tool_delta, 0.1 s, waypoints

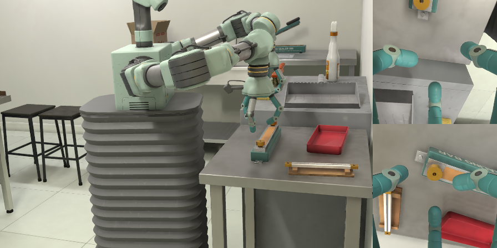R 199 370 1333, 0 100 0, 50 0 87, 55, tips 0 -44 146, 27 16 134, -27 16 134. L 275 332 1626, 0 100 1, -94 0 -33, 54, tips 0 43 146, 27 -15 134, -27 -15 134. Base. Camera 483, -1 26 97, 100 5 0

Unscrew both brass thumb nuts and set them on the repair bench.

R499503516500500500485t500517487i496498499m504498499 L542510538500500545487t500484488i498501499m502501499 B500500500
